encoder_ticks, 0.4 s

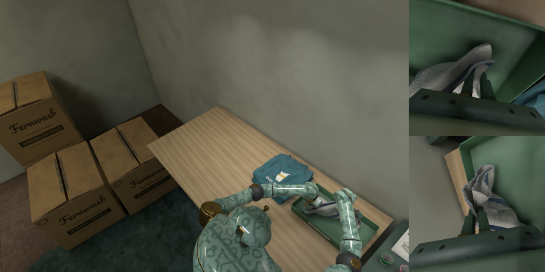R joints 89 11 -66 59 78 -95 -20, 723 -102 160, 49 1 -87, -87 -1 -49, 8. L joints 80 4 -70 51 80 -91 71, 670 50 34, 28 -5 -96, 1 100 -5, 15. Torso joints 267. Base. Camera -177 -338 1428, 36 65 -67, 80 -58 -14
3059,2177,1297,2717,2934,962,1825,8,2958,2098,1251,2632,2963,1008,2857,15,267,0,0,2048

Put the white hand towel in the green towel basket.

3043,2194,1294,2739,2926,967,1835,6,2958,2097,1250,2631,2963,1008,2857,10,267,0,0,2048
